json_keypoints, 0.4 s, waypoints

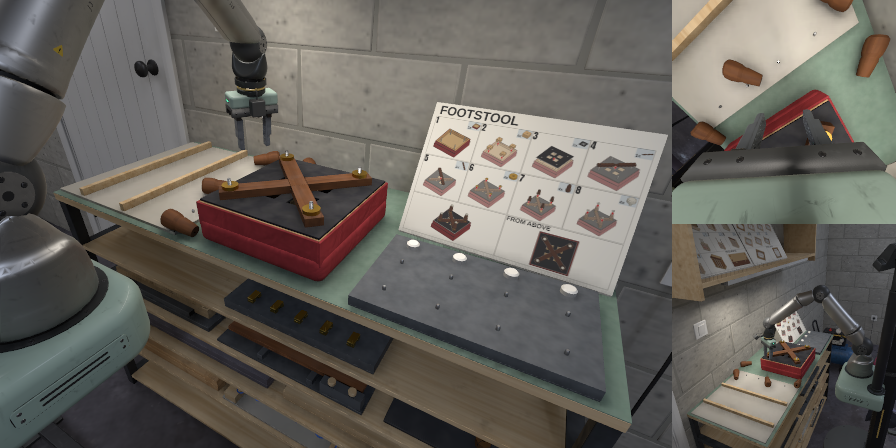R 599 112 154, 5 8 -100, 87 -49 0, 54. Base. Camera -92 -505 457, 75 42 -51, 49 -87 2
{"arm": {"points": [593.9, 102.4, 273.9, 567.1, 130.0, 154.4, 631.5, 93.9, 154.4]}, "base": [0.0, 0.0, 0.000]}

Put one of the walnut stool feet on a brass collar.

{"arm": {"points": [584.6, 136.3, 253.9, 545.9, 150.9, 135.4, 619.5, 156.6, 135.0]}, "base": [0.0, 0.3, 0.000]}
